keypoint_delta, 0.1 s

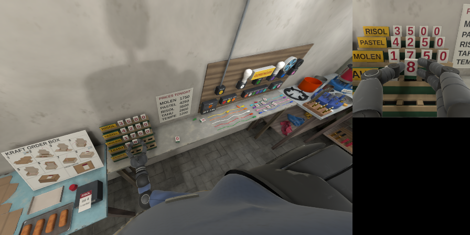R -293 761 419, -36 -6 93, 93 5 37, 28, tips 0 -26 176, 15 24 178, -15 25 178. Base. Head -21 49. Camera 885, 0 75 66, 100 0 0

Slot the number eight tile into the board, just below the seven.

R499501504514503505487501494t500515495i500488496m500489496
